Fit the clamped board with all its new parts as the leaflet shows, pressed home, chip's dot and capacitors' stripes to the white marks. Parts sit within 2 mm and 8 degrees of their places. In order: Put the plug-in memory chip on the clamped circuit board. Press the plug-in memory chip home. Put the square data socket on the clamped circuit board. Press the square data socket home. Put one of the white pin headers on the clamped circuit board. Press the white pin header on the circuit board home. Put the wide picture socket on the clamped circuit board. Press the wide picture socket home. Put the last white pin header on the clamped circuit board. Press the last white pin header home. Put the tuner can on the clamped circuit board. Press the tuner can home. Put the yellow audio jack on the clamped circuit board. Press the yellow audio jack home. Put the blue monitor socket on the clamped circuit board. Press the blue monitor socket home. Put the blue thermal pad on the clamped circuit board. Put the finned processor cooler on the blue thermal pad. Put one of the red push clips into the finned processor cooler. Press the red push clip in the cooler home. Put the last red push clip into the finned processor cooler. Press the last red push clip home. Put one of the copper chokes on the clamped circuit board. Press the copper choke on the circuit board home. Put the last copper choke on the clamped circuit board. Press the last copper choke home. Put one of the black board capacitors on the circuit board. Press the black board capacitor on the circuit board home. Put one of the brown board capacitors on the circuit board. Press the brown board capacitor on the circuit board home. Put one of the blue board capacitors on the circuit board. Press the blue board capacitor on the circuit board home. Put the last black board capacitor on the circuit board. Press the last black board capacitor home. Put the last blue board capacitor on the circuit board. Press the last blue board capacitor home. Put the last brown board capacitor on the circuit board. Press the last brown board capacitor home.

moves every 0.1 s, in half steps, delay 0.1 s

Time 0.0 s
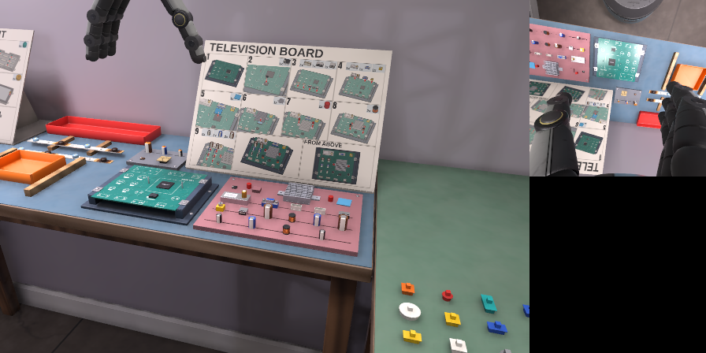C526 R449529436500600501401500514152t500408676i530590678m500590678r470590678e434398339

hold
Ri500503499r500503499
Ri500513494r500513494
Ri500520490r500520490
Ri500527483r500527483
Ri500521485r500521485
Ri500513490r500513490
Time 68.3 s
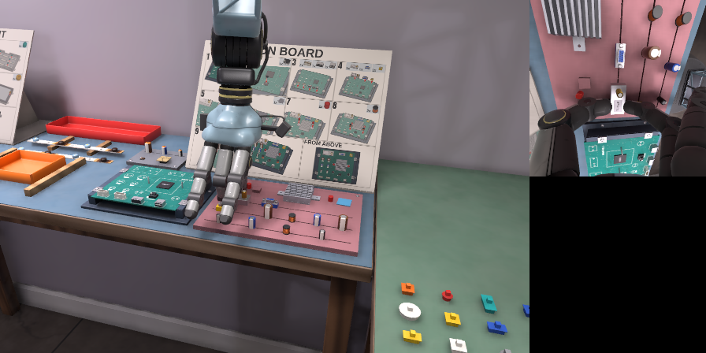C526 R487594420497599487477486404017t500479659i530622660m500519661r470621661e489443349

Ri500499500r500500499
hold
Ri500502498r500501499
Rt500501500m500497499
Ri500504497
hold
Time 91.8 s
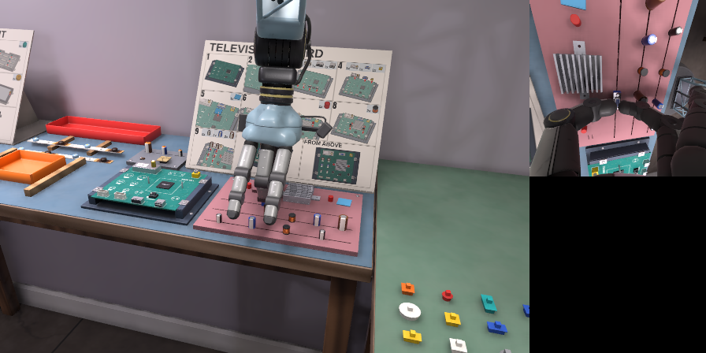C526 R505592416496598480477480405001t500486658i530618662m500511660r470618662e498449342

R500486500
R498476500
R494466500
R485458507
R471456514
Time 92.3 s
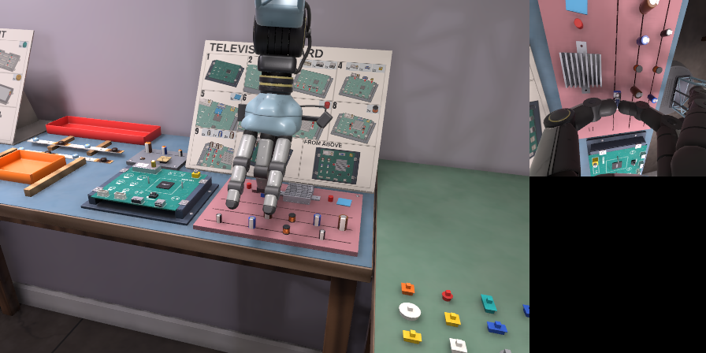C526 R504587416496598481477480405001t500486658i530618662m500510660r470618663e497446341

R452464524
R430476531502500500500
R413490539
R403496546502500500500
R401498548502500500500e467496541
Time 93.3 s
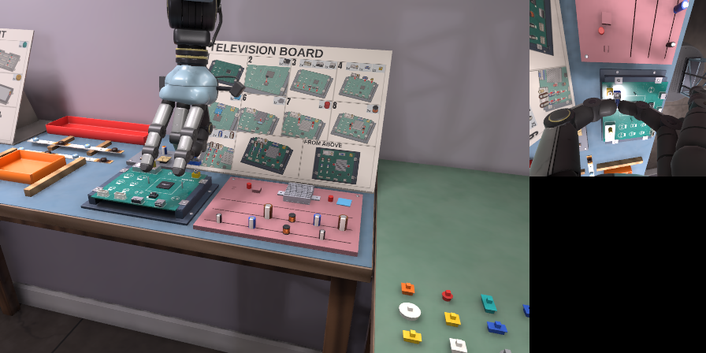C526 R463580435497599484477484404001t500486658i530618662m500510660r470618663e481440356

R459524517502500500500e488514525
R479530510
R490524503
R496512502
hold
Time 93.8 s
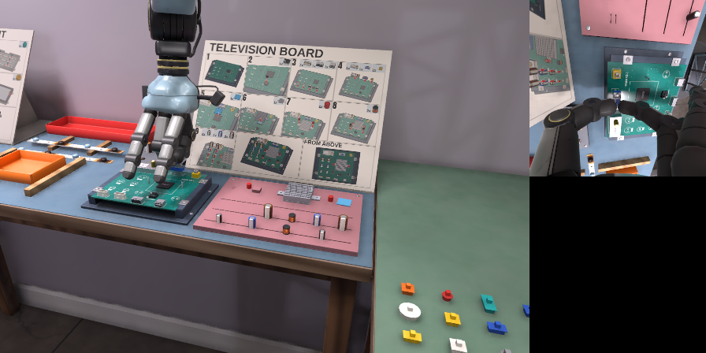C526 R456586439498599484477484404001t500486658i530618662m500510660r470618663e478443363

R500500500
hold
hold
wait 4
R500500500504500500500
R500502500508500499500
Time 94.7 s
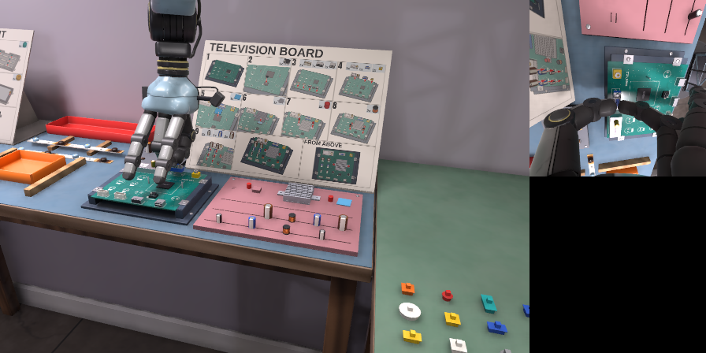C526 R456586439497599485477485404001t500486658i530618662m500510660r470618663e478443363

R500504498
hold
R498504500
R500504500
R500506500
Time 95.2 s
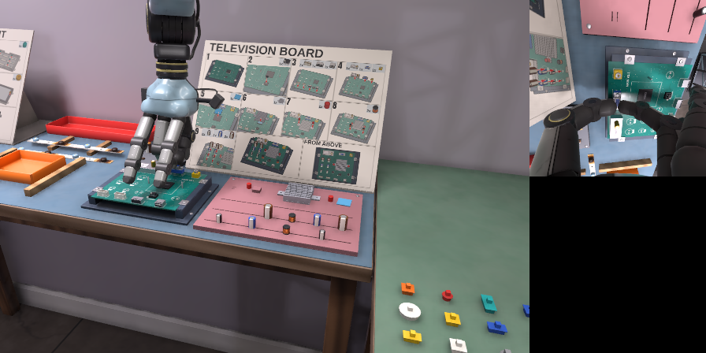C526 R456587439498599488477488403001t500486658i530618662m500510660r470618663e478442362

hold
hold
hold
R500500500
hold
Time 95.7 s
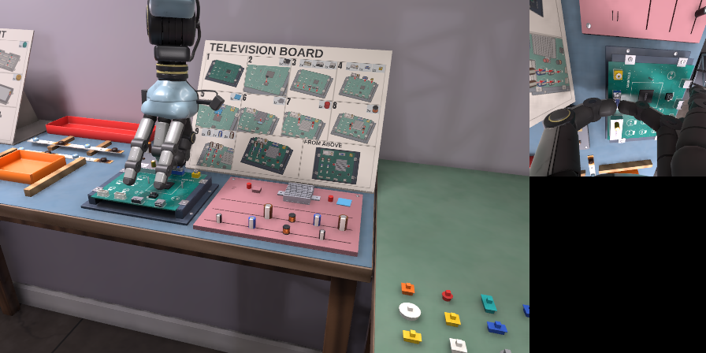C526 R456588439498599488477488403001t500486658i530618662m500510660r470618663e478443363

hold
Rm500499500
Rt500499500m500499500
Rm500501500
hold
Rt500498500i500501499m500503500r500501499
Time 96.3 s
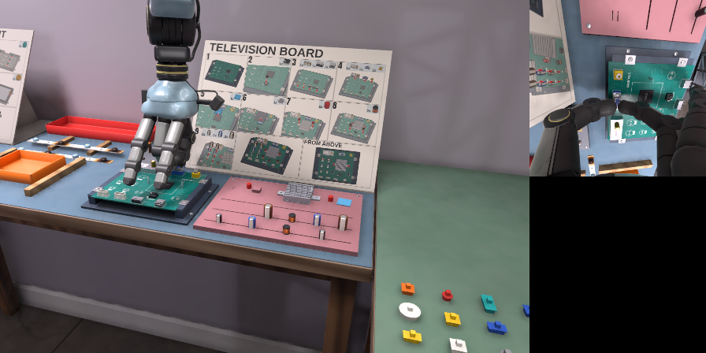C526 R456588439498599488477488403001t500486658i530618662m500510660r470618663e478443363

Rt500499500i500503497r500504497
R500496500i500505496r500505496
R500490500i500505496r500505496
R500490500504500498500t500504500i500503497m500496500r500503497
R502494500508500497500t500505500m500495500r500502498
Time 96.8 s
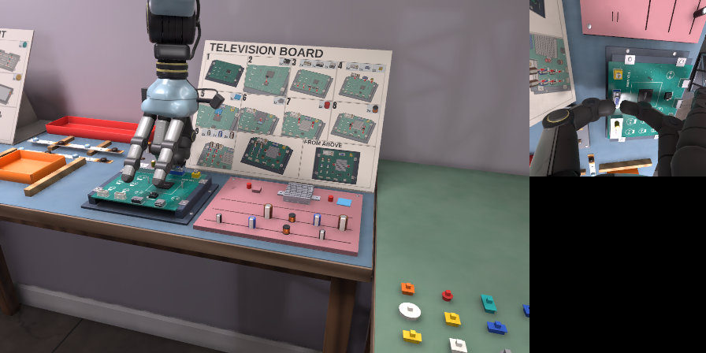C526 R456587439498599488477488403005t500485658i530624658m500513660r470623658e478443362

R502500498512500497500t500505500i500501499m500495500
R504500498512502497500t500501499m500499499
R502502498510500499500t500501499i500498502m500498499r500498502
R500506500i500497503
R502512500502500500500i500497503r500497503
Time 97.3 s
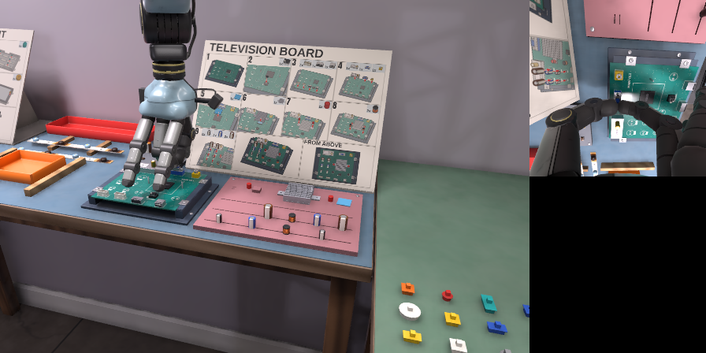C526 R456587439500600497477497403000t500488658i530623658m500509660r470624658e477438360

R500514500
R500516500i500499500
R500520500r500500499
R500522500i500501499r500501499
Rr500499500
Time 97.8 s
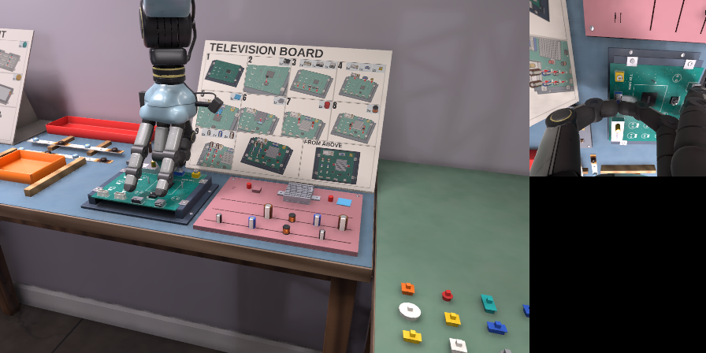C526 R456589439500600498476498403000t500489656i530618663m500509658r470621660e477439360

hold
hold
R500520498
R500522498
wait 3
R500508498t500503500i500502498m500492499r500499501
R500494498t500509497i500499500m500483493r500497503
R500486500t500515492i500497502m500475485r500495504
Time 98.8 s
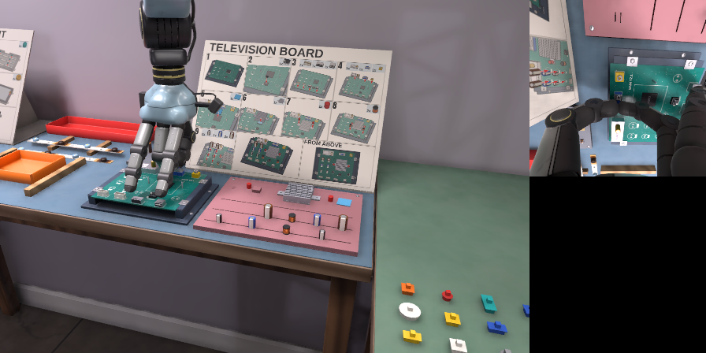C526 R456589439500600498476498403000t500489656i530619662m500509658r470620661e477439360

R500476500t500516490i500497502m500475482r500493505
R502464500t500509494i500503498m500484488r500498501
R504452500500504500500t500495499i500509493m500501497r500506496
R510432499500516500500t500486503i500509493m500514501r500509493
R518420499500530500500t500485503i500505496m500516502r500508493
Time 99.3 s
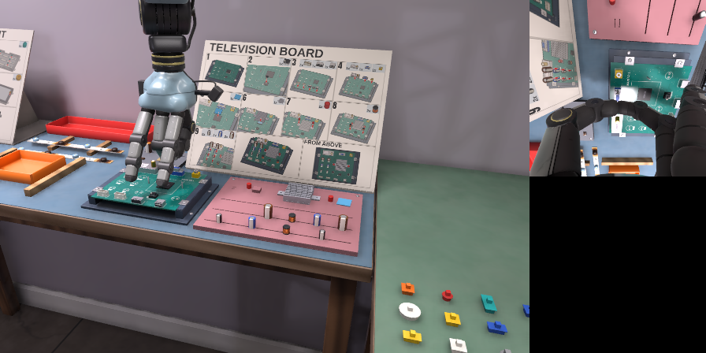C526 R457582439500600498476498403000t500489656i530615666m500507658r470617663e476435357

R530422496498546500500t500489501i500505496
R540438493498562500500i500505496
R550458492498578500500i500505496
R557474488500590500500t500499500i500504497
R561486487500598500500
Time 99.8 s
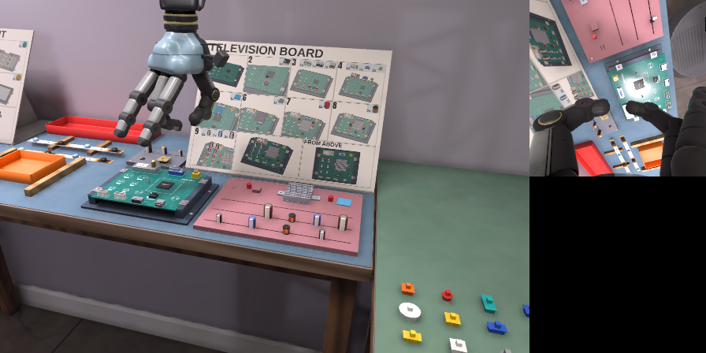C526 R465565438499600498436498424024t500475657i530623659m500523660r470624657e471424349

R563494489500602500500
R563500489498602500500
R563502489498600500500
R563500489500600500500
R563500487500602498500
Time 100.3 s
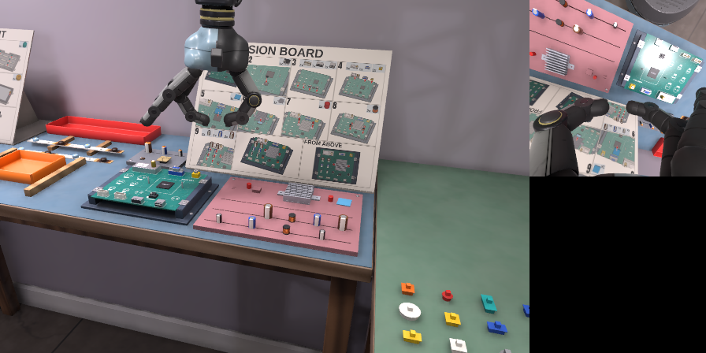C526 R480563435497600499400497502025t500475658i530624657m500523660r470624656e467420348

R563500487500602498500e490496505
R561500489500600500500e492498507
R565500487500600500500e489500509
R563500487500600498500e485500515
R561500489500602498500
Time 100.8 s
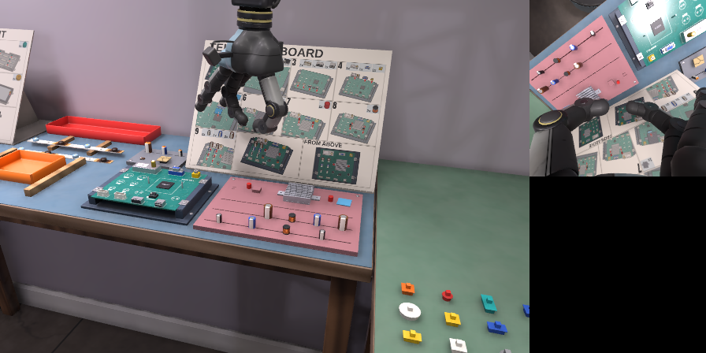C526 R497563432497600502440496580025t500475658i530625657m500523660r470624656e464419349

R561500489500600498500
R555502490500590500500
R548500492500576500500
R536500493500556498500
R526500494500542498500
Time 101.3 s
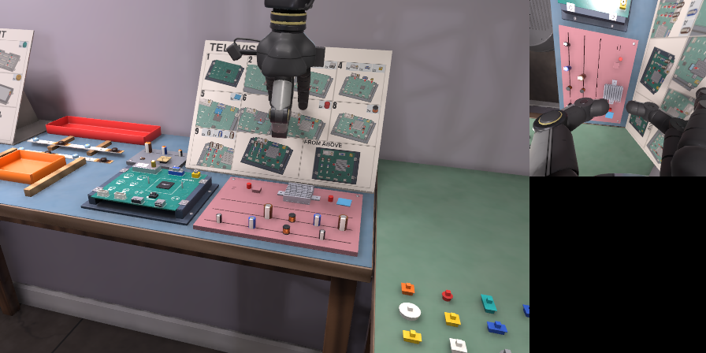C526 R511563429499600504518496598025t500475658i530625657m500523660r470625656e461420354

R526500496500544498500
R536502493500556500500
R545506490500572500500
R551510490500584498500
R554512492500588498500
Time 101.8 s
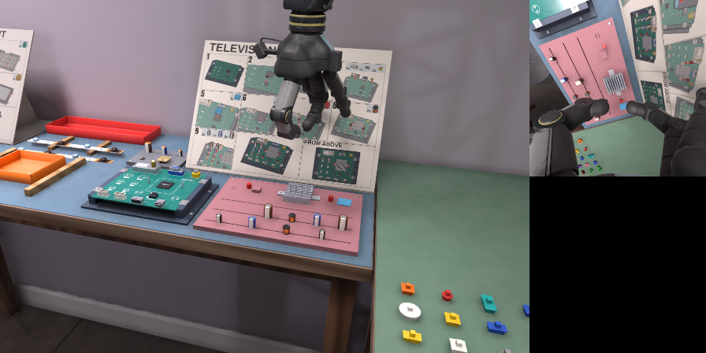C526 R520563427501600503562497578025t500475658i530625657m500523660r470625656e460422358

R552520492500586498500
R554526492500584498500
R549534490498580498500
R546542492500574498500
R544552493500568498500
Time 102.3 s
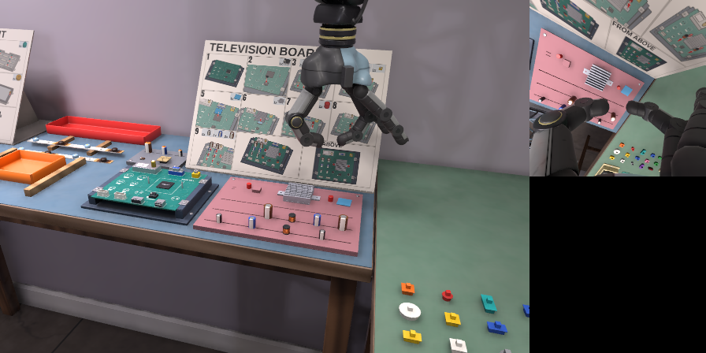C526 R533569425503600501599497513025t500475658i530625657m500523660r470625656e460430367

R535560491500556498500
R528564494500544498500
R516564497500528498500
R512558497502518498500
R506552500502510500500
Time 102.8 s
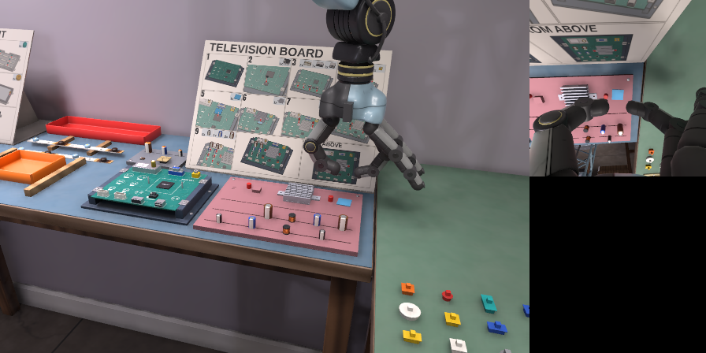C526 R542584424504600499595496468025t500475658i530625657m500523660r470625656e463443375

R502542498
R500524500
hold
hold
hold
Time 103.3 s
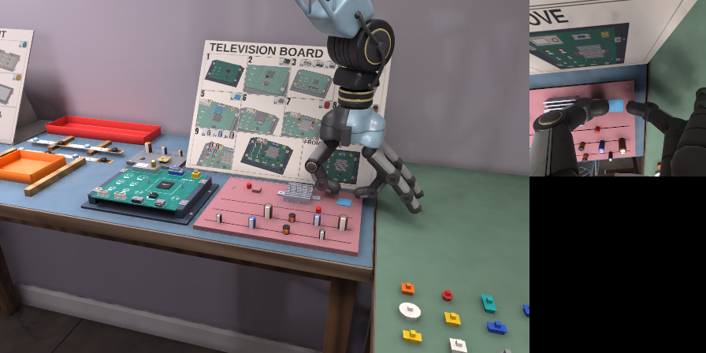C526 R542592424503600499593497463025t500475658i530625657m500523660r470625656e466449377

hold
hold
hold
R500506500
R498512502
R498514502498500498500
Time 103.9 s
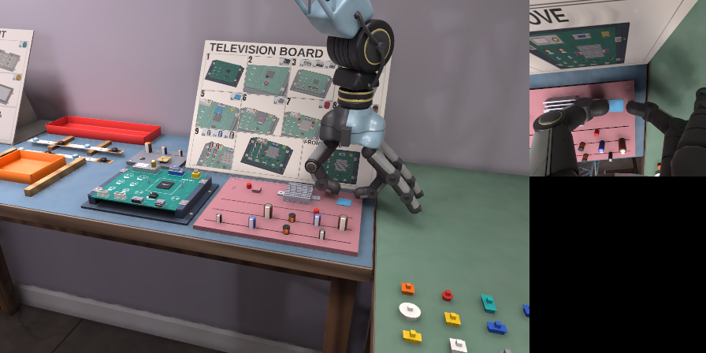C526 R542593424504600499593496464025t500475658i530625657m500523660r470625656e466449377

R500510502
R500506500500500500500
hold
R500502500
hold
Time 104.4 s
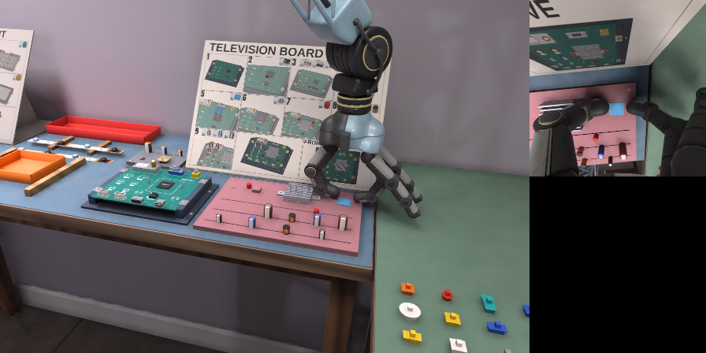C526 R542595424504600499593496463025t500475658i530625657m500523660r470625656e466450378

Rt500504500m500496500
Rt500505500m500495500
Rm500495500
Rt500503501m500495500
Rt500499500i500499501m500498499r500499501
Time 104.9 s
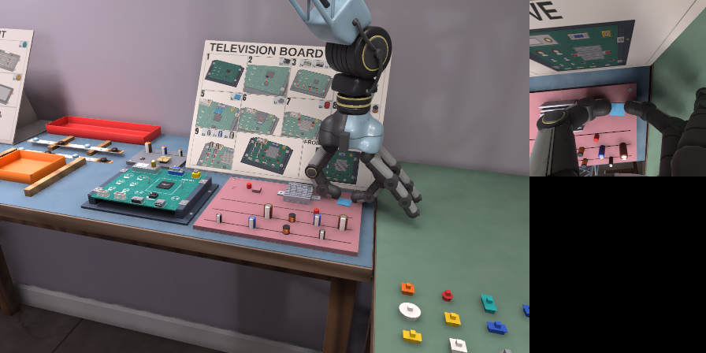C526 R542595424504600499593496464018t500478658i530625657m500520661r470625656e466451378

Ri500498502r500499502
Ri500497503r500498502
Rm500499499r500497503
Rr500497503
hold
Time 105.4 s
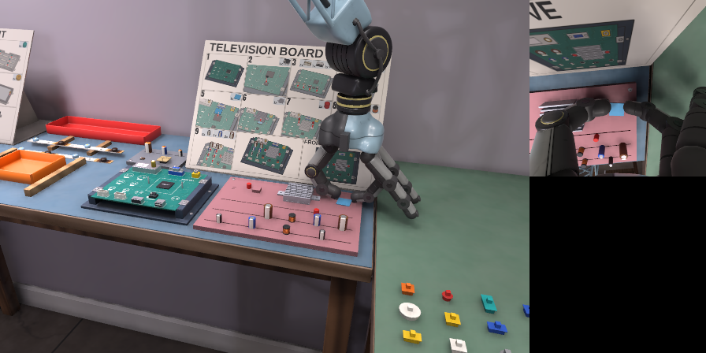C526 R542595424504600499593496464018t500477658i530622659m500519660r470622659e466451378

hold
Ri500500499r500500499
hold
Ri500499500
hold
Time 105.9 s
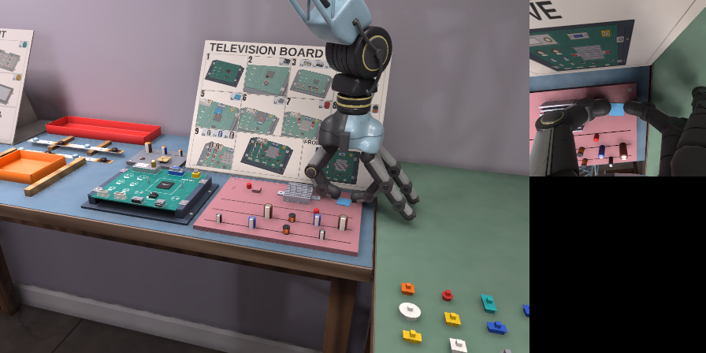C526 R542595424504600499593496464018t500477658i530621660m500519660r470618663e466451378

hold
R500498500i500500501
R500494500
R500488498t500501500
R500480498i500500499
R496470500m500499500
